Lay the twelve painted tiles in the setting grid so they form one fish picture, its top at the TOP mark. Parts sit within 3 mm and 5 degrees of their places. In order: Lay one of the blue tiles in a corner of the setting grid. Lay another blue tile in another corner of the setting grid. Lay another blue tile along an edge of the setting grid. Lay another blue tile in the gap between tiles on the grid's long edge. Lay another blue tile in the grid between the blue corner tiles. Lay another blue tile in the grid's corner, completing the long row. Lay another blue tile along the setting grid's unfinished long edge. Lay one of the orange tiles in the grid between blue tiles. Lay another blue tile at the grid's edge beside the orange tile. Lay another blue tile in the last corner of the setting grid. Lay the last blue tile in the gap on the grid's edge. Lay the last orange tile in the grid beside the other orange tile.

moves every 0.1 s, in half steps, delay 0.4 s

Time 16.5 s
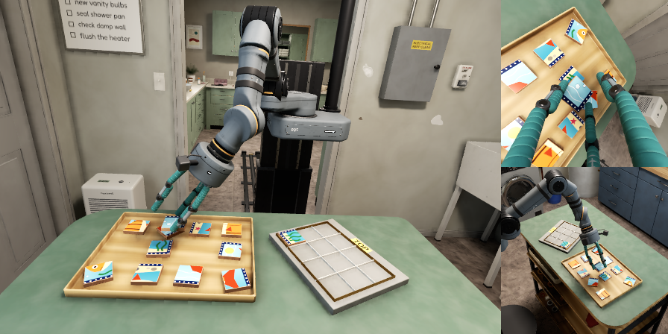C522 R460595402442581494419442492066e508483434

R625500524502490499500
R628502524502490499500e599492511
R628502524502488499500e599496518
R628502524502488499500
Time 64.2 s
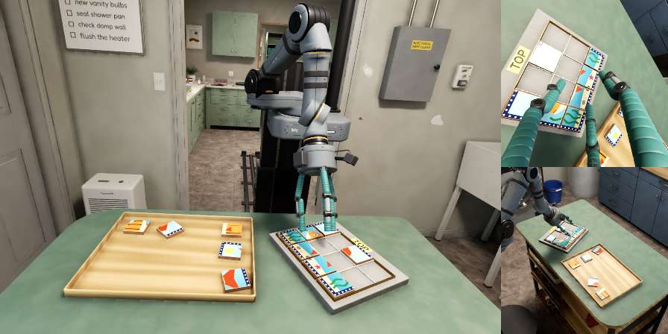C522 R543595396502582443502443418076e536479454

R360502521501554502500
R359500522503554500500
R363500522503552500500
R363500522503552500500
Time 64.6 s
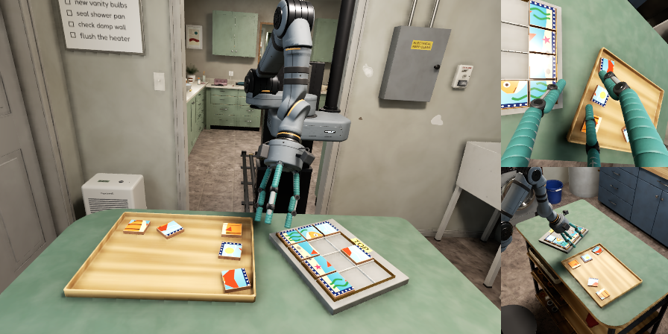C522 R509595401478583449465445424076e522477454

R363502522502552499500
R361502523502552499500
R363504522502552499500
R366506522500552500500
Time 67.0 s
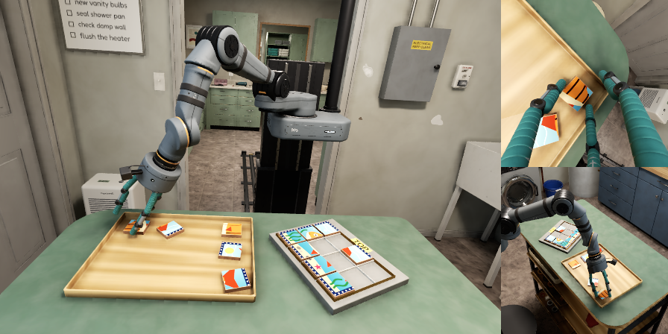C522 R422611417450586501414450501076e477496440

R500500500500500500487
hold
hold
hold
hold
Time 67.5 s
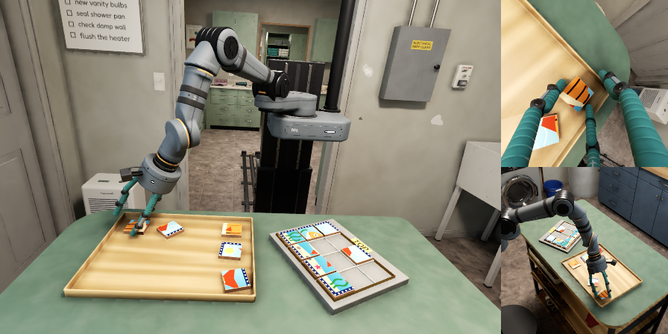C522 R422611417450586501414450502076e477497440

hold
R500488500
R500468500500498500507
R512450496500490500500
R533440491500476500500
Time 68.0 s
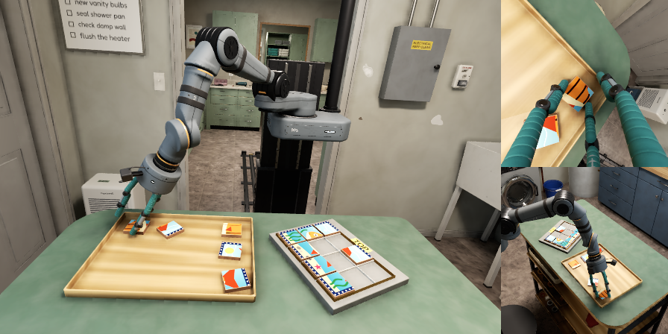C522 R422611417450586501414450502066e477497440

R556446485500460497500e526438536
R572464481502448496500e525452541
R578480479503440493500
R583492478503438490500
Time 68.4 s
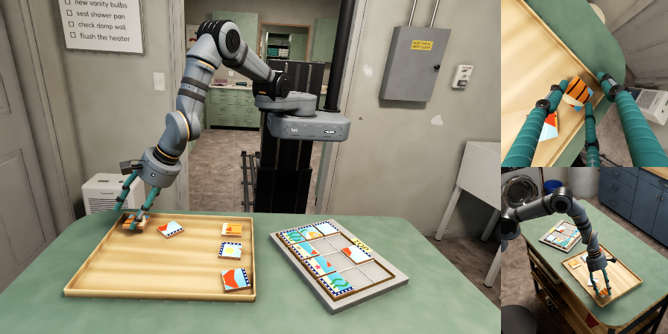C522 R423605416450586499414450499066e479491442

R584498477503438490500
R584502477506438491500
R585502478507438490500
R586502476509438491500
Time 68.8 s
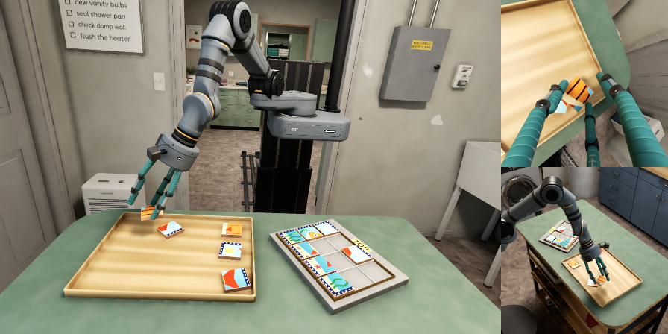C522 R437596412454587482419451467066e485480450

R587502477507438493500
R587502477508438494500
R588502479507438495500
R587502477508438497500
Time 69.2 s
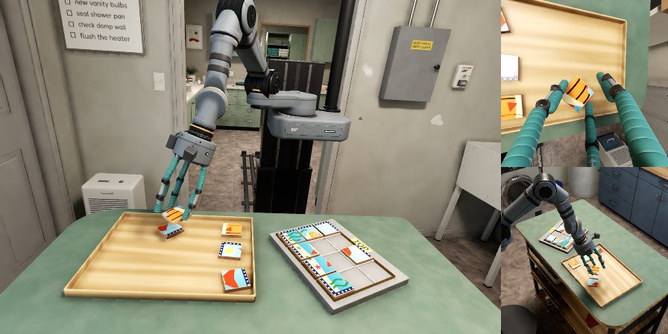C522 R455596407471591469440458432066e488477456

R589502480506438498500
R589500481503438498500
R590500482502438499500
R587498484499438498500
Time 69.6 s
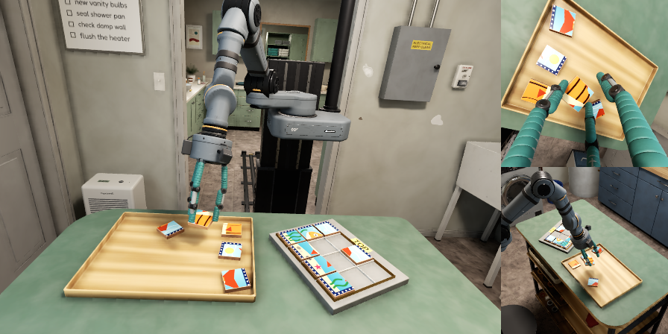C522 R474596402490593465476464410066e491476456

R589500483498438497500
R587500484495438496500
R587498487494438495500
R583498490494440495500
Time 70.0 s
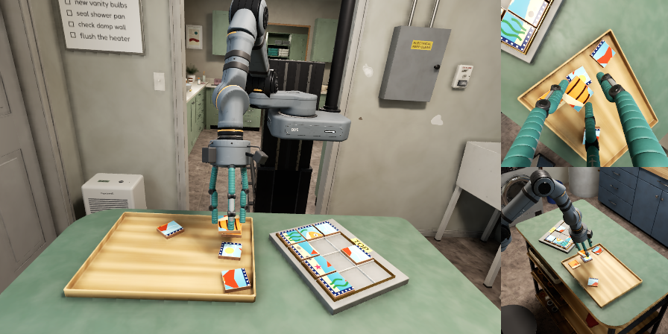C522 R495596398508595468525467409066e498478454

R583498490494440492500
R582498488494438492500
R582500488495438489500
R581500489495440489500
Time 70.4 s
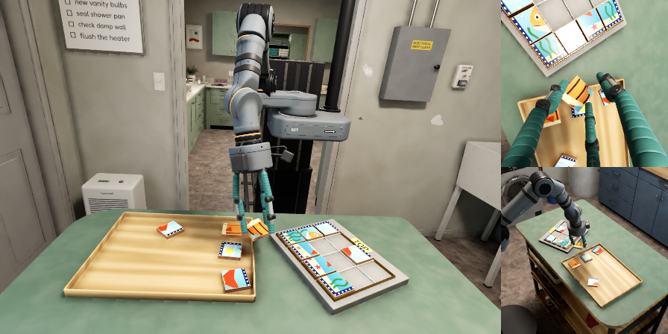C522 R514596395524593473563464431066e502482452

R579500490497440490500
R578500489499440491500
R578506489500440493500
R578512489500440493500
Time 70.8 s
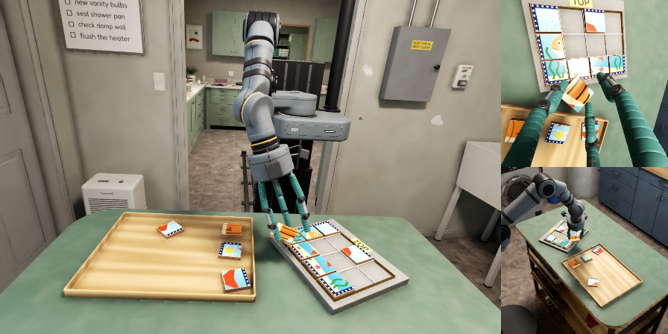C522 R530596393538591483583458462066e505487447

R569516490499446496500
R557518491500456497500
R543522494499468498500
R527524496499480498500
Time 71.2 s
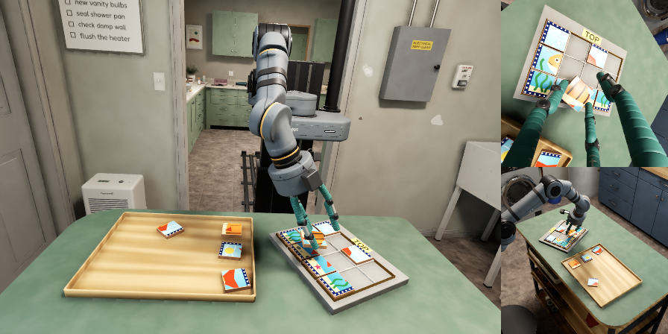C522 R547596391548588502588452503066e512494435

R513518498500490500500
R504508499
hold
hold
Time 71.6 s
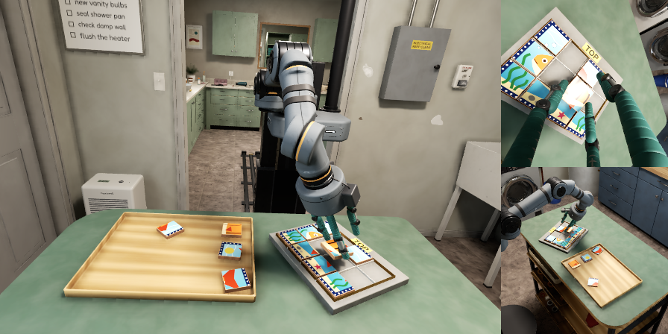C522 R560600389546586519580450532066e523504424

hold
hold
R499508498
R496516498
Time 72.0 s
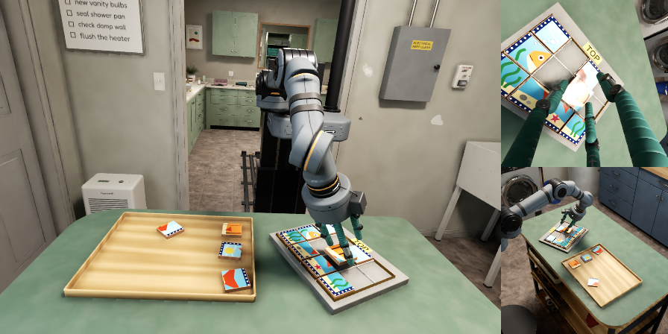C522 R562603389545586521579450536066e525507422

R497520500
R500520500
R500514500
R499508498
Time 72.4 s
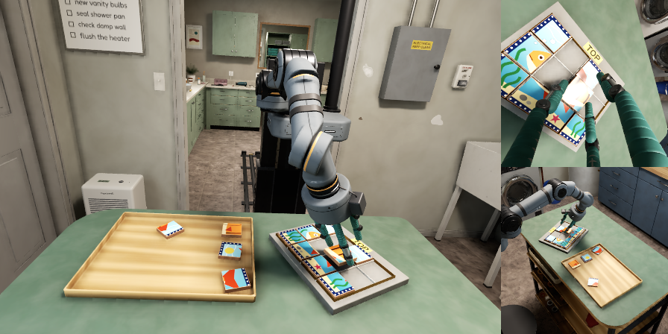C522 R561605388546586521579450536066e524508421

hold
hold
hold
R500500500500500500510
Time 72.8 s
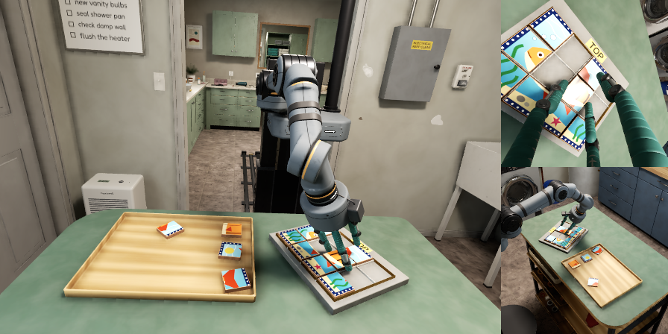C522 R561608388546586521579450536066e524510421

hold
hold
hold
hold
hold
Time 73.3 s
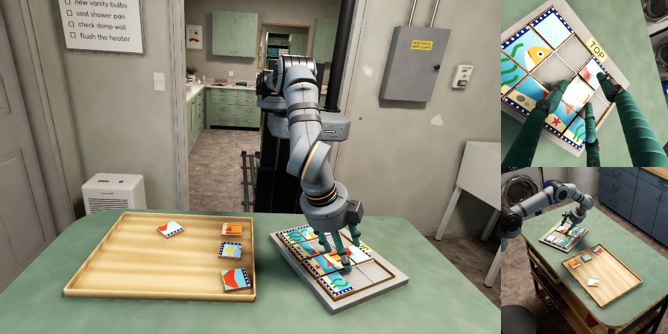C522 R561608388546586521579450536067e524510421

R498488501
R498470501
R482456496498502501500
R452450488496504505500
R416458479495506511500
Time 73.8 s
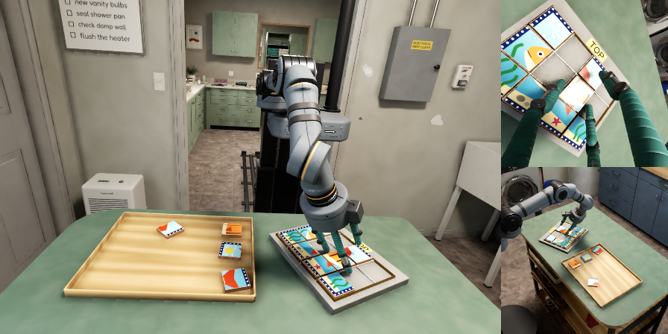C522 R561607388546586521579450536076e524510421

R390474473495508513500
R376490468495510513500e443504506
R374500467496510515500
R374508467494508516500
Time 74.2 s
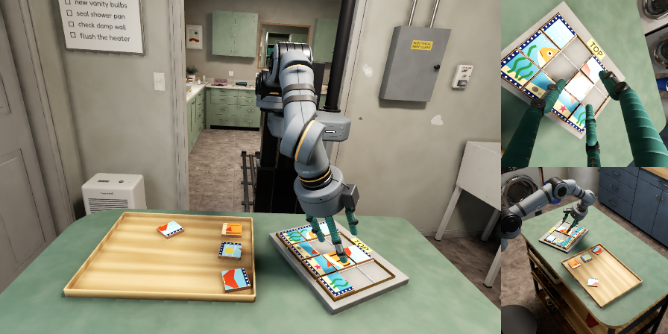C522 R554598386544588518581453535076e522504423

R379518468494508516500
R394530472496508515500
R417538476497506512500
R447542484497504510500
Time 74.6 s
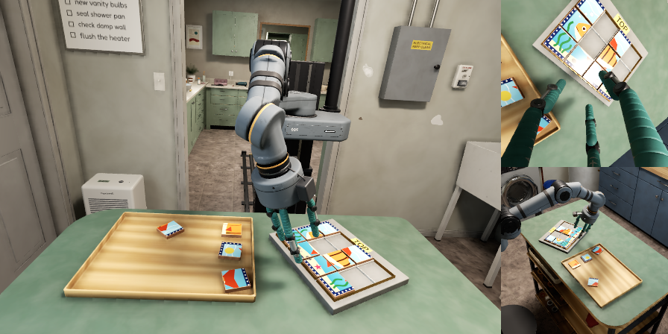C522 R527596380535593512588463530076e510503424

R473536490
R489524495
hold
R500504500498500501500
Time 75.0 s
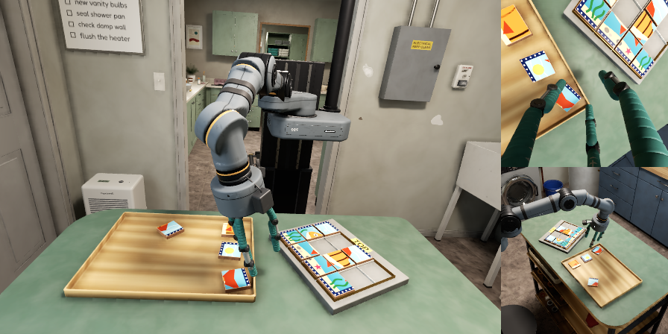C522 R505604374526596508593473526076e501512422

R502500499
hold
R499506498
R496516498500502500500
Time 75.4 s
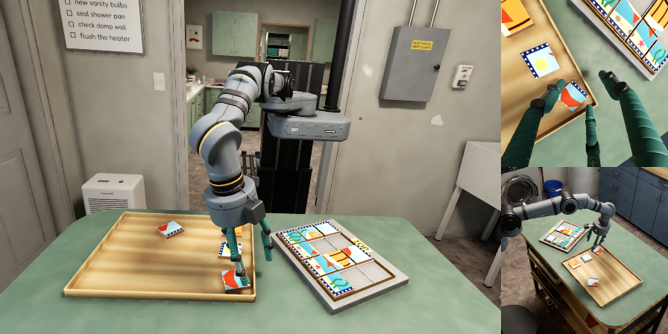C522 R503607374525596507593474526076e501515421

R495520496
R498520497
R502518499
R502512499
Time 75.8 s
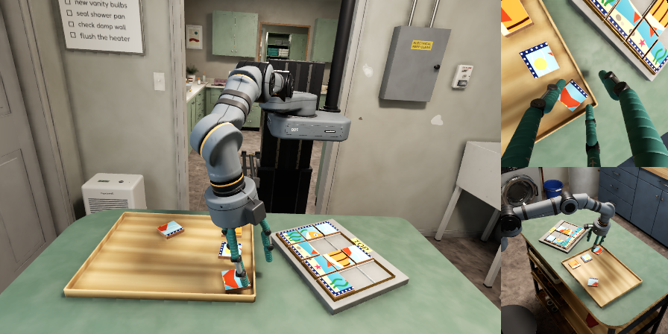C522 R503609374525597507593474526076e501516421

R500506500
R500502500
hold
hold
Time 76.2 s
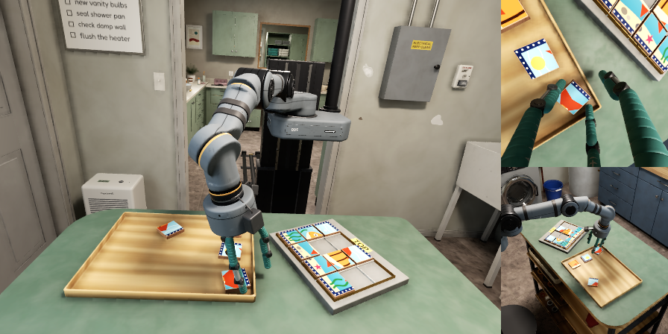C522 R503612373525597507593474526076e501519420

hold
R500500500500500500487
hold
hold
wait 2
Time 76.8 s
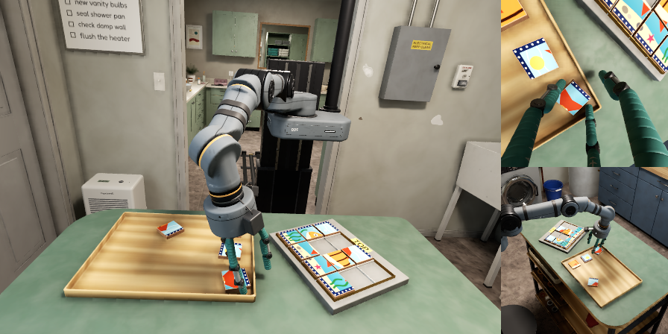C522 R503613373525597507593474526076e501519420

hold
R500490500
R500468500
R513448498500508500500
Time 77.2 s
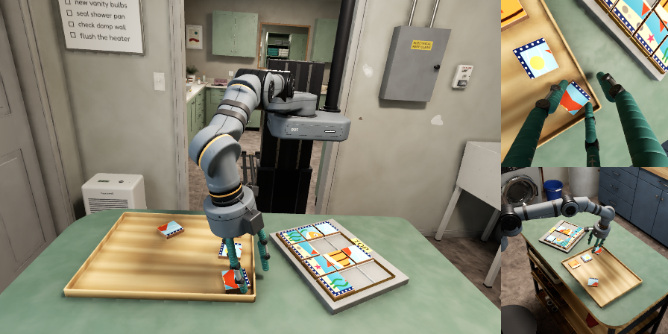C522 R503613373525597507593474526066e501519420

R535440497500522503500e514440517
R563444495500536503500e527434525
R586458493500548503500e542438524
R597476492501556504500e554452520
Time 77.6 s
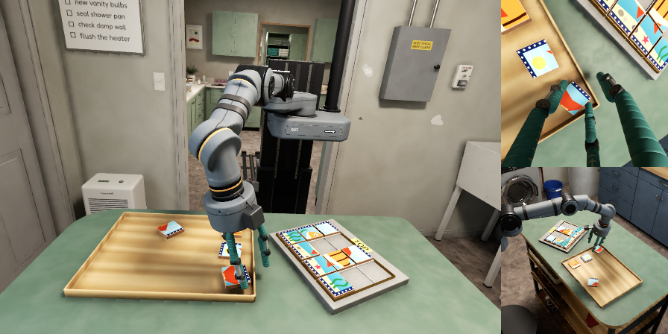C522 R503608373525597507593474525066e501517421

R601488490502560503500e560460516
R598494489502560503507e563472512
R597498487502560503500e566480507
R593500490502558503500
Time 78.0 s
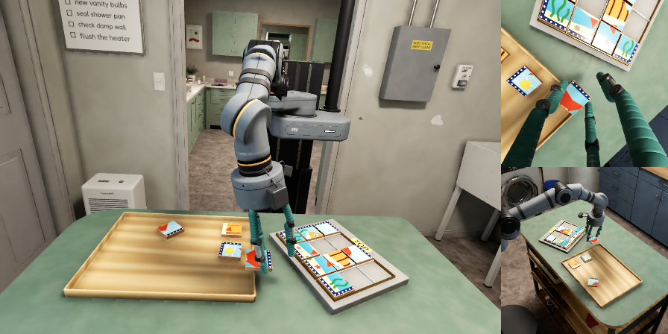C522 R518598372524597499597476496066e506503425

R595502491502558503500
R591504489502558503500
R589510491502558503500
R581516494502552503500
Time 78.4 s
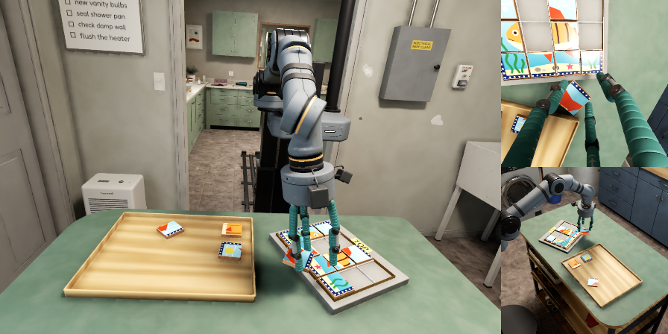C522 R539597369518598491586480454066e520497428

R567520494502544503500
R548522495501534502500
R528522497500522500500
R514518500499510498500
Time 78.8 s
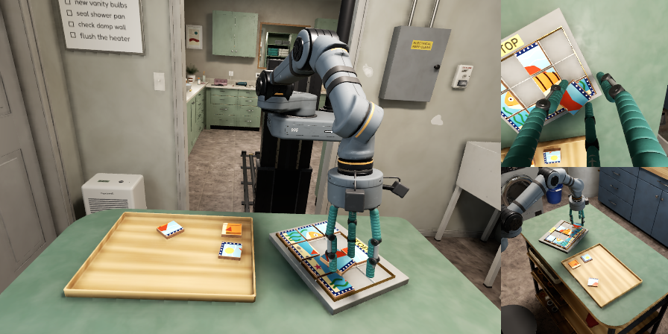C522 R559599367511599487560483422066e536495426

hold
R501502502500502500500
hold
hold
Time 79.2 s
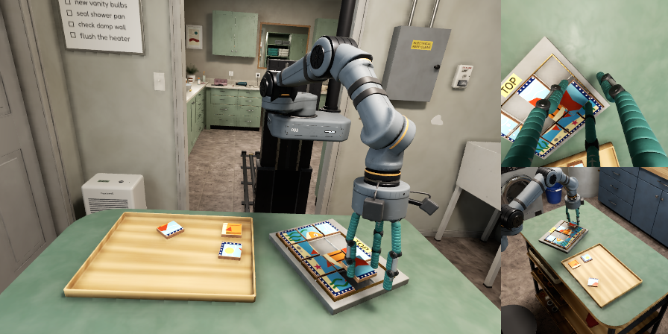C522 R568604366506599485542484410066e547499424

hold
R498508501502498499500
R498516501500496500500
R500518500500498500500
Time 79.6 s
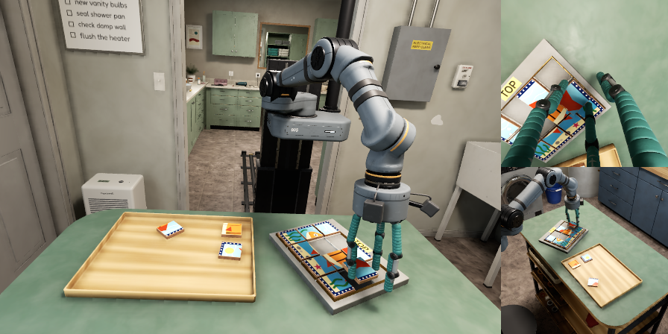C522 R569604366506599485541484410066e547500424

R501514502
R500510500
R500508500
hold
R500500500
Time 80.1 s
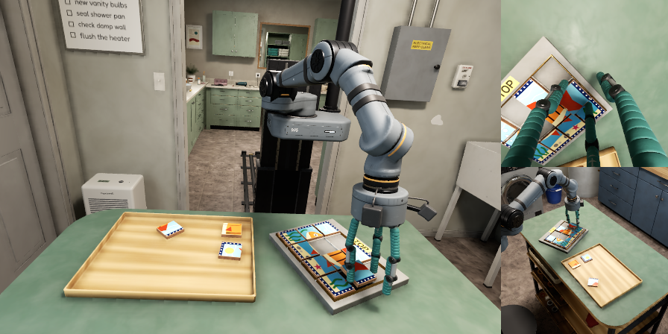C522 R568607367507599486542484411066e547501423

hold
hold
R500500500500500500510
hold
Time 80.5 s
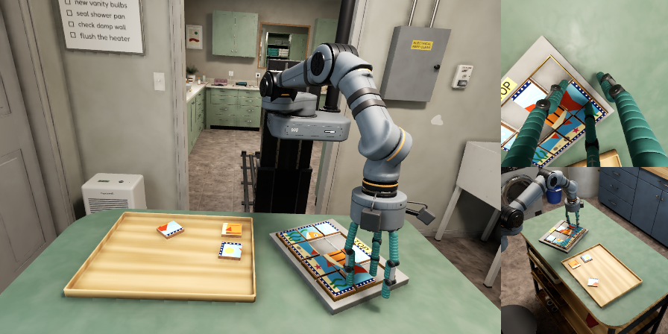C522 R568609367507599486542484411066e547503423

hold
hold
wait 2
R500488500
R498468501500498500500
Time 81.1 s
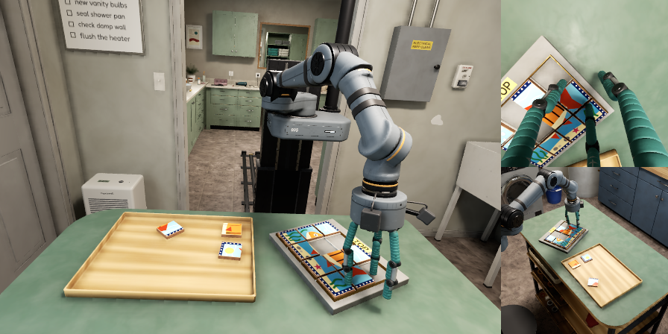C522 R568609367507599486542484411076e547503423

R479456508497490500500e475470520
R446454521493478497500e443462538
R414462534491468494500
R397474542490460490500
R394486541490458490500
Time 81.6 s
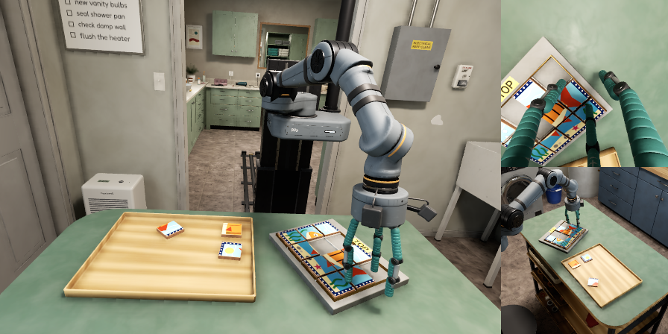C522 R568605367507599486542484411076e547500424

R399494538490460490500
R402496538492460489500
R400498539493460487500
R394500541493458487500
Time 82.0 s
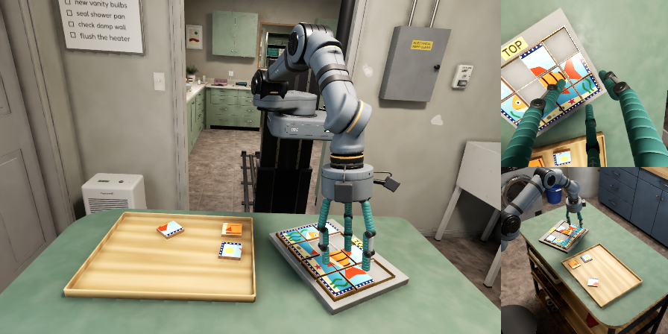C522 R549597374516597481563475427076e525490436

R388504543493456487500
R385508542495454486500
R385516542497454485500
R395526538498458487500
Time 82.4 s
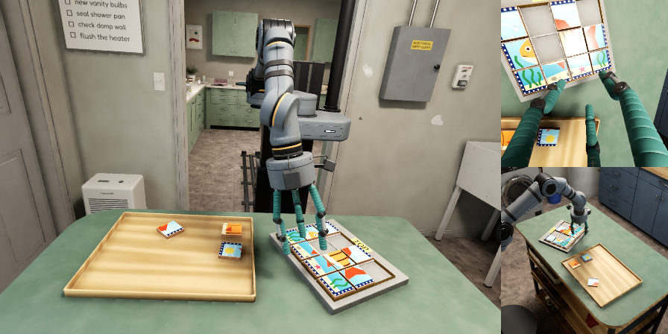C522 R528596383529594481579465450076e505492444

R419534531497466490500
R446536521498476494500e457560491
R469532512500486497500
R486522505500494500500
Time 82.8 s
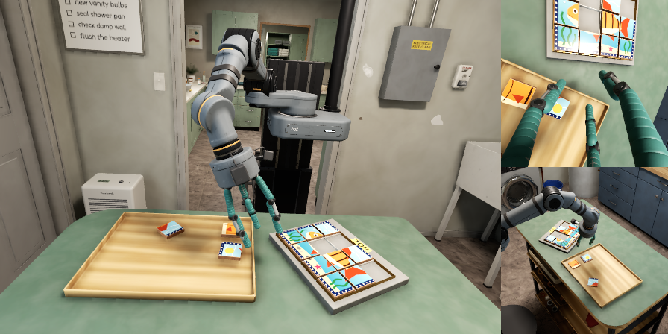C522 R503598392544589490587455479076e485501445

R497510500
hold
R500500500
hold
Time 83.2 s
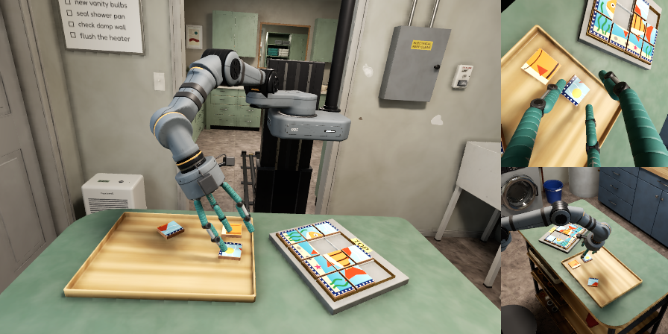C522 R493605396549587496587450493076e479510444

R500504500
R499512498
R496518498
R496520498
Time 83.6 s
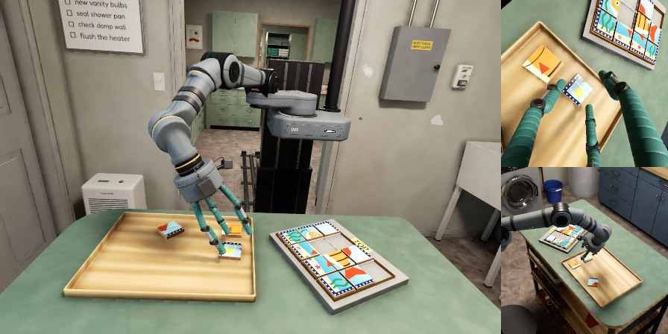C522 R492606396549587496587451494076e478511444

R500518500
R502512499
R500506500
R500502500
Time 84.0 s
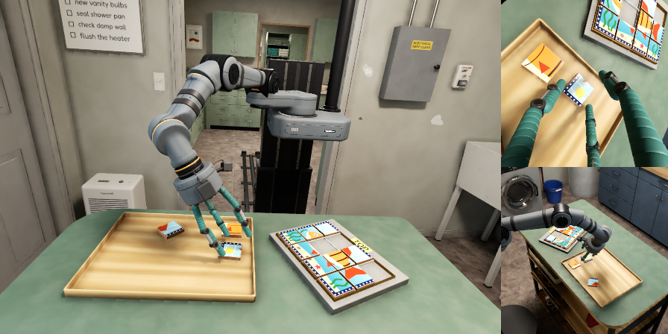C522 R492609396549587496587451494076e478514443

hold
hold
R500500500500500500487
hold
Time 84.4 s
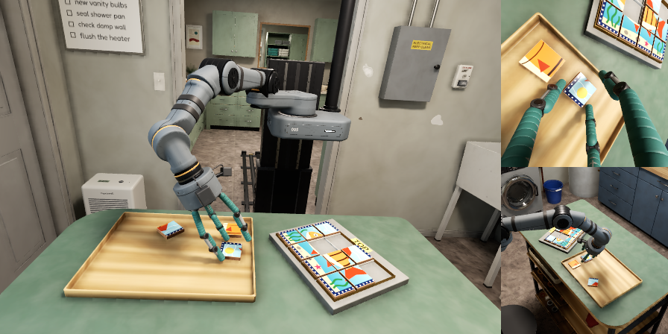C522 R492611396549587496587451494076e478515443

hold
hold
hold
hold
R500488500
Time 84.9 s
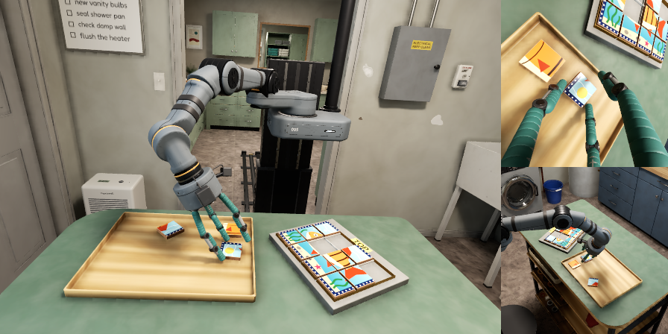C522 R492611396549587496587451494069e478515443

R500468500500500500507
R512450499500510500500
R530440494500524500500
R547446491501538502500
